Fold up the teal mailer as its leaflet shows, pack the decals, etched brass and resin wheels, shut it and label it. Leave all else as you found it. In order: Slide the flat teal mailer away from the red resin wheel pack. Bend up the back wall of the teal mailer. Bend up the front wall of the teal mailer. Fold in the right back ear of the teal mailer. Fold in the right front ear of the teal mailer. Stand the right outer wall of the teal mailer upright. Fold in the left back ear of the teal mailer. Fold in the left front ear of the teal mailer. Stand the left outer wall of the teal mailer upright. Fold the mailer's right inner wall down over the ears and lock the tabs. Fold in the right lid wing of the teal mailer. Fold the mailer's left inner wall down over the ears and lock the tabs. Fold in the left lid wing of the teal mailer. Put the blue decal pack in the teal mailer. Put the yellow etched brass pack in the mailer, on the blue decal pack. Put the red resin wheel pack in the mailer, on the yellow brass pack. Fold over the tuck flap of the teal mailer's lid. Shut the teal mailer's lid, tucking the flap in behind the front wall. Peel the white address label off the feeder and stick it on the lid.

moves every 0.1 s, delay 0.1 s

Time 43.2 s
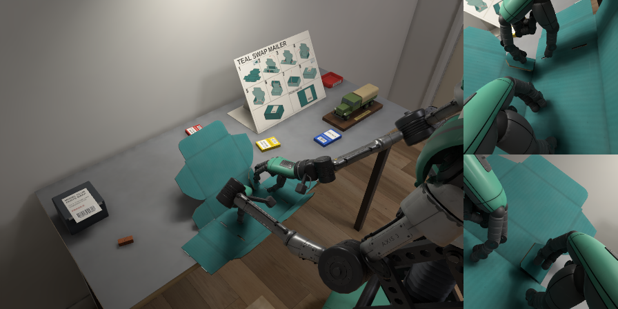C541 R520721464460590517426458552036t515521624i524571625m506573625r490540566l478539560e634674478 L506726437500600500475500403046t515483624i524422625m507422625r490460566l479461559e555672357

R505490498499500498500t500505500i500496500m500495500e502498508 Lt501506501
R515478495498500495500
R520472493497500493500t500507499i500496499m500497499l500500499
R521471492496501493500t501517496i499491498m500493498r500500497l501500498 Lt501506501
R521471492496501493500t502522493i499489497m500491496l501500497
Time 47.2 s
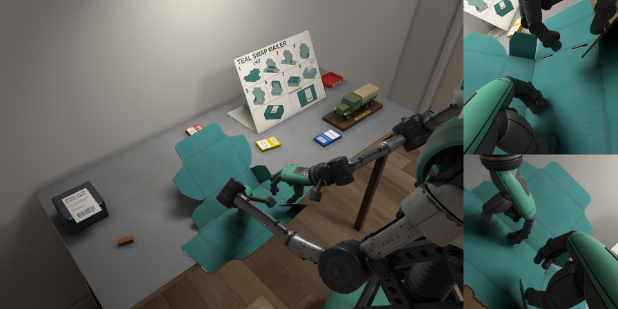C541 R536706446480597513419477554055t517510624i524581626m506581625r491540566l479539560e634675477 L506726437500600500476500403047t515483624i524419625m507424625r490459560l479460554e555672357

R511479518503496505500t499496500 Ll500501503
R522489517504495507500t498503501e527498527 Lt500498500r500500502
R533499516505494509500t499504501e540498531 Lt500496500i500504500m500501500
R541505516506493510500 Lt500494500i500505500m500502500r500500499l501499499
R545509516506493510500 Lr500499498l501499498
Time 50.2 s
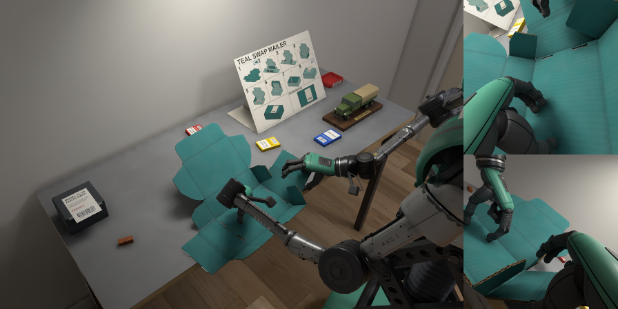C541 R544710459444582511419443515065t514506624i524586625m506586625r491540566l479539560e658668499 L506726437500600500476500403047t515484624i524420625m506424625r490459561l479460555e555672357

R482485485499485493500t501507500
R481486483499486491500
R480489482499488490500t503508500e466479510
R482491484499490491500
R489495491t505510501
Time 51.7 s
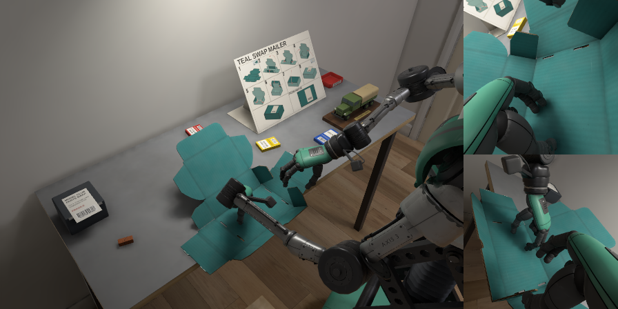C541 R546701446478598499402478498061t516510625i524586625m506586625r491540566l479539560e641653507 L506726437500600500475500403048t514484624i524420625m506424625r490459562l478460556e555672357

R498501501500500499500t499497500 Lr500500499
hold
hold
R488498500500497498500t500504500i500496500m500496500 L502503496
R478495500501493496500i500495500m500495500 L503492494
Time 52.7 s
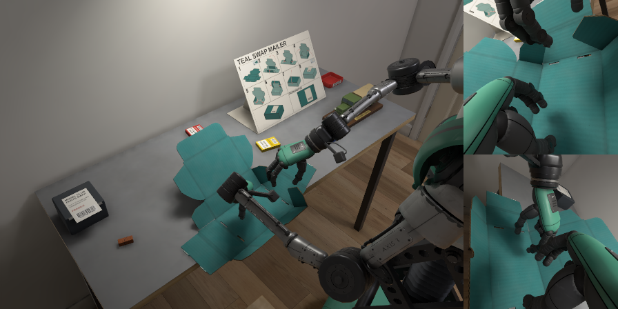C541 R532700447489599498402489482049t515514625i524578626m506578625r491540566l479539560e627644505 L506713432500600502483502401038t515478624i523425625m506426625r490460566l478461559e556671348

R476514506501497493500t500508499i499495499m500495499r499500498l500500498 L485468479504485499500t501490499i500506499m500506499r500499499l501500499e505499483
R479518507501497494500t500502500i500499500m500499500r499500500l500500499 L481475477504483500500t499505501i500500501m500500501r500500501l500500501
R483520507502498495500t499500500i500501500m500501500r500500501l500500501 L479483477504482500500t500503501
R489524506501499497500t500497500l500500501 L477492477504482501500l500500501
R494526505t500498500 L475498477504482501500m500499500
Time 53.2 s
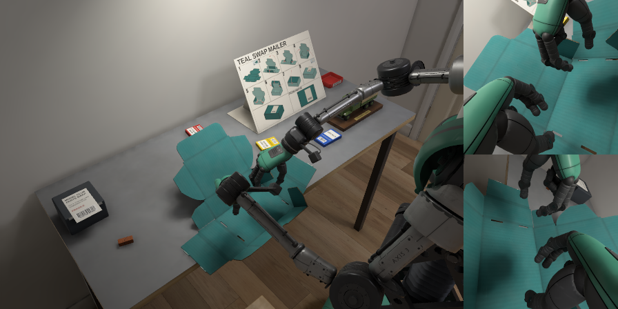C541 R523708450499600500403499477045t515517625i524577625m506577625r490540566l479539559e618644498 L497702423499600508510508401035t515478624i524427626m506428626r490460566l479461559e559671340

R498526504500500499500 L474501477504482502500
R500524503 L474501477505483502500
R500520502 L474502477504483502500
R500518501 L474502477504482501500
R500514500 L474502477504482501500
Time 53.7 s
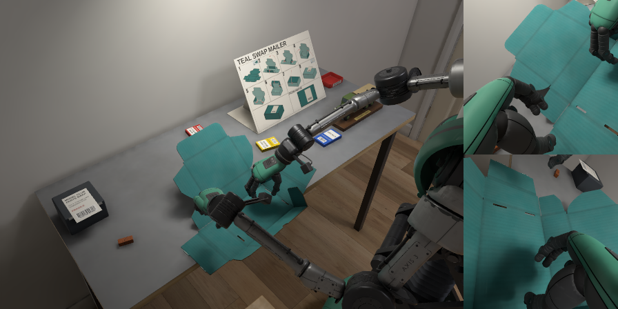C541 R522720452501600500403501477046t515516624i524578625m506577625r490540566l478539560e618648494 L483702411493599514540516410037t515479624i524427626m506428625r490460566l479461560e562672336

R501512500e499502497 L476501479504483502500
R501509500 L485501487503489502500
R500508501 L494501495501496501500
R500507500
R501508500
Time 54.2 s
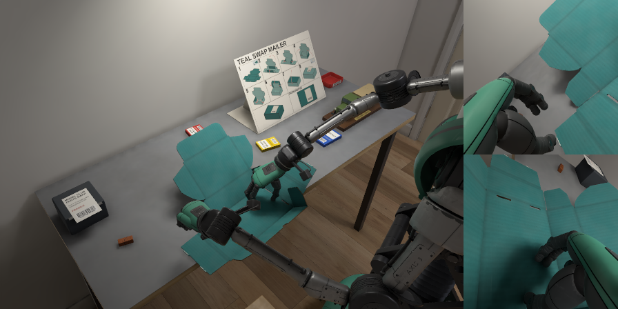C541 R522725452500600500403500477047t515515624i524577625m506577625r490540566l478539560e617649493 L474703404488598517557521420037t515479624i523427626m506428625r490460566l479461560e564673335

R501511500
R501513501t500501500
R502514501
hold
Rt500503501i501502501m500501501
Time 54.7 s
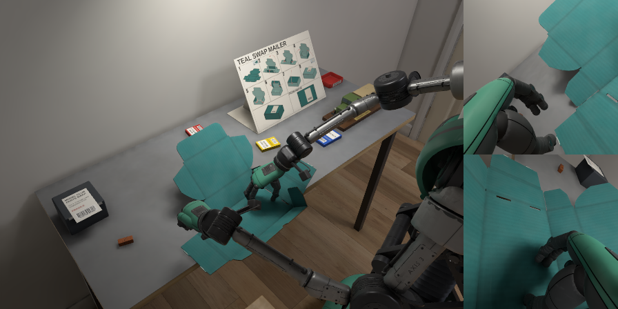C541 R522725452500600500403500477048t515514625i523576625m506577625r490540566l478539560e616649492 L475702404488598517556521420037t515479624i523427626m506428625r490460566l479461560e564673335

hold
Rt500504501i501503501
Rt500504500m500502501
L497501501
Rt501504500 L496501501
Ri501504500
Rt501505500
L498501501
hold
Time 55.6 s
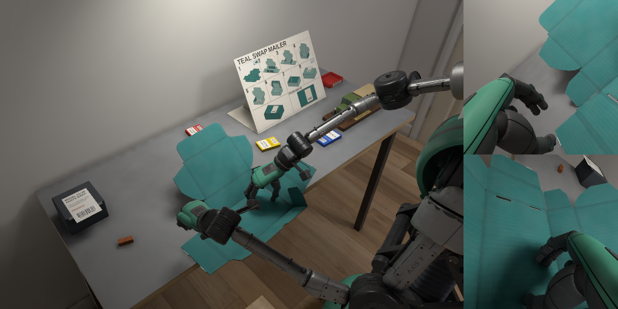C541 R522725452500600500403500477048t515515625i524578625m506577625r490540566l478539560e617649492 L474702404488598517556521420037t515479624i523427626m506428625r490460566l479461560e564672336

Rt501506500 L494504505501501498500
Rm501502501 L480514517505502495500
Ri500502500 L468524527508503491500
R501514501500500500500 L466528532509504490500
L473527532508504492500
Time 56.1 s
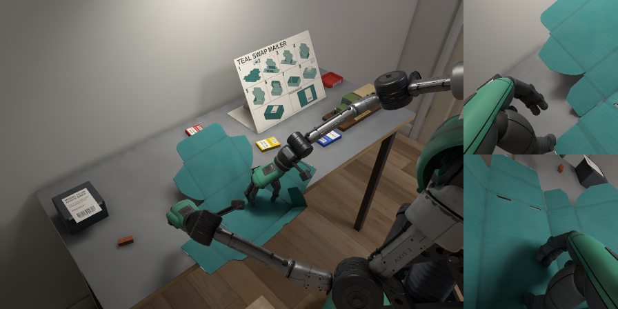C541 R522725452500600500403500477048t515515625i524579625m507577625r490540566l478539560e617649492 L465710414499596526555523420037t515479624i523427626m506428625r490460566l479461560e553669349

Rt500506499 L486527529505503494500
Rt500507499i499501500 L498527525503501496500
L509526521500500497500
Ri499500500m500503500 L515523516
Rt500508500m500503501 L517516509
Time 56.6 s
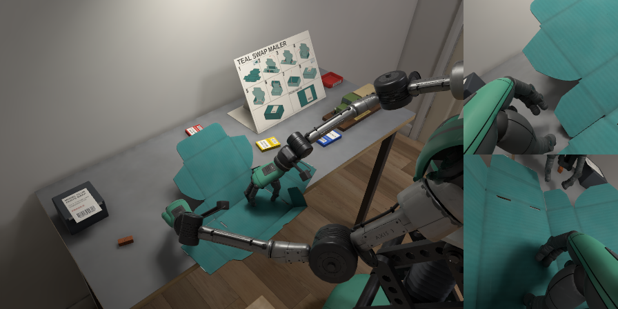C541 R522725452500600500403500477049t515514624i524579625m506578625r490540566l478539560e617650492 L467723426507595530555522419037t515479624i523427626m506428625r490460566l479461560e550667361

L518508501500500501500
Rt500506500m500501500 L519498494501500502500
Rt501508500i500497500m500498500r500500498l501500499 L520493489501499503500i500501499
Rt501511499i500495500m500496499r500500497l501500497 L523492488502499504500
L525492491502500505500i501502499
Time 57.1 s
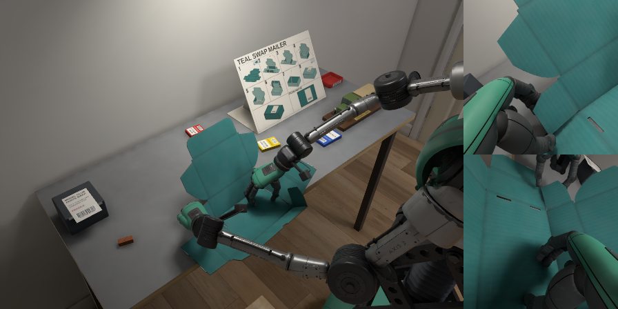C541 R522725452500600500403500477048t515514624i523579625m506575624r490540564l479539558e616649492 L478720422501595533555527421037t515479624i523427625m506428625r490460566l479461560e561675350

Rr500500497l501500497 L526493496503500506500e532513483
Rt501510499i500496500m500499500r500500497l501500497 L525495503503499507500i501501500e531513489
Rt501509500i500497500m500500501 L522498510504499507500
Rt501508500m500501501r500500497l500500498 L518501517504499506500
Rt501507500m500502501l500501499 L512504523503499506500
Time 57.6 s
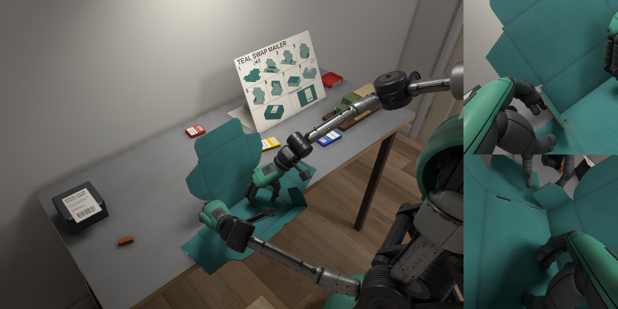C541 R522725452500600500403500477047t515514624i523579625m506574625r491540560l479539554e617650492 L489718426489592538552538424037t515479624i524428625m506428625r490460566l479461560e575681345

R502514501t500506500i500498500r499501499 L508508527502499505500
Rt500505500m500502500l500501501 L505511528501500504500
Rt500504500m500502500r499501502 L501512524501500502500i500500501
Ri500499500l500500502 L499508515i500499501
Rt501505500r500500502 L500500503499500500500t500496500i500502501m500504500
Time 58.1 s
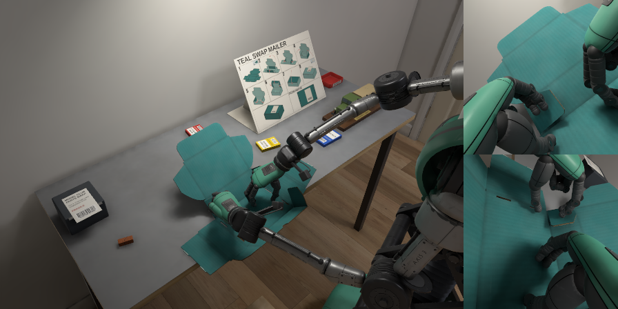C541 R522725452500600500403500477048t515514624i523578625m506576625r490541561l479540555e616650492 L492722437484590540551542425036t515479624i524429626m506428625r490460566l479461560e578683352

Rt501507500i500498500 L503486489497499499500t500494499i500503499m500503499
Rt501509500i500497500m500499500r500500499 L506475480495499497500t501481496i499509498m500509498r500500498l500500498
Rl500500499 L509471477494500496500t503471491i498515496m499514495r500500497
Rr500501498l500501498 L509470477493500496500t502475491l501500497
Rr500501498 L508470478493500496500t499512503i501495501m500496502r500500502l500500501e501497486
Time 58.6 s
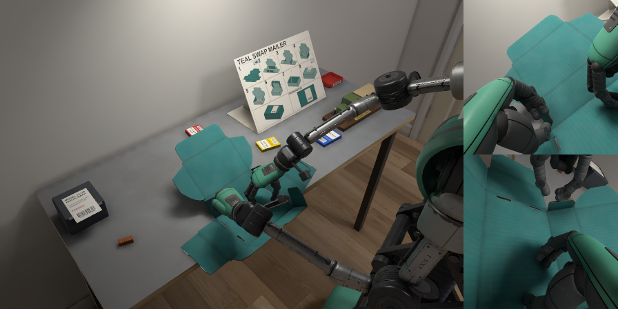C541 R522725452500600500403500477048t515514624i523579625m506575625r490541561l478540555e616650492 L496710428487594532553534422000t517453618i522442623m506442621r490460563l479461558e580682344

Rt501507500i500497500 L506474481494500496500r500500502
Rm500501500 L504486489l500500502
Rt501506500i500498500l501499500 L500496496r500500501
Rr500500501l501499501 Li500499501
hold
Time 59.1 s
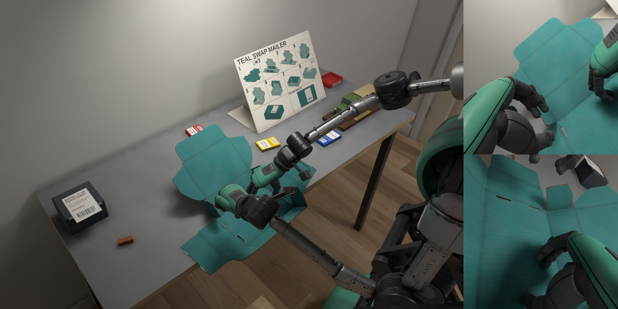C541 R522725452500600500403500477048t515514624i523578625m506576625r490542560l479540554e616650492 L498703422490596527554528420027t515474624i524432625m506433625r490460566l479461559e580681341

Rt501507500
L501499490498500500500
L507495471496499500500
Ri500497500 L511495457494499501500
L512500453494499501500
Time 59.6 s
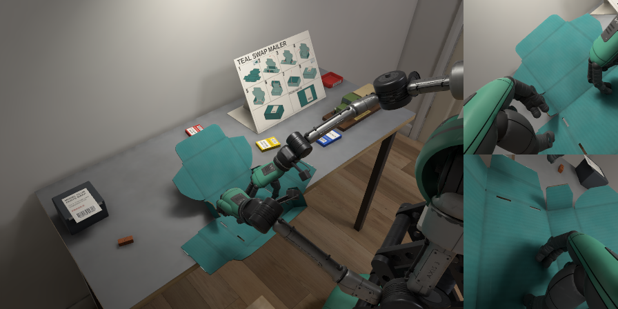C541 R522725452501600500403500477048t515514624i523578625m506576625r490542560l479540555e616649492 L501701412489597523554525420027t515474624i524432626m506433625r490460566l479461559e583680334

L510509457495499500500
Rr500500499l500500499 L508519464
L506528474498500500500
L504535484e517500498
L502535495
